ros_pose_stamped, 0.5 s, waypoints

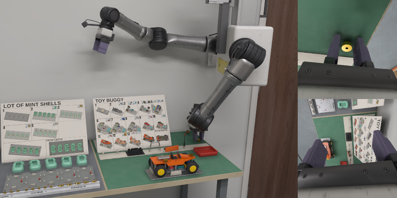R 703 20 1334, 29 11 -95, 34 -94 0, 94. L 155 -178 801, 0 0 -100, -97 -26 0, 30. Base. Camera 516 1584 1496, -4 -97 -25, -100 3 2
right_pose: {position: {x: 0.7034, y: 0.0201, z: 1.3336}, orientation: {x: -0.973, y: -0.173, z: -0.153, w: 0.028}}
right_gripper: {position: 0.0940}
left_pose: {position: {x: 0.1553, y: -0.1776, z: 0.8008}, orientation: {x: -0.792, y: 0.610, z: 0.002, w: 0.001}}
left_gripper: {position: 0.0297}
base: {forward: 0.0000, left: 0.0000, turn_left: 0.000}

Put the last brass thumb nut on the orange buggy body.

left_pose: {position: {x: 0.1552, y: -0.1777, z: 0.7998}, orientation: {x: -0.792, y: 0.610, z: 0.002, w: 0.001}}
left_gripper: {position: 0.0105}
base: {forward: 0.0000, left: 0.0001, turn_left: 0.000}
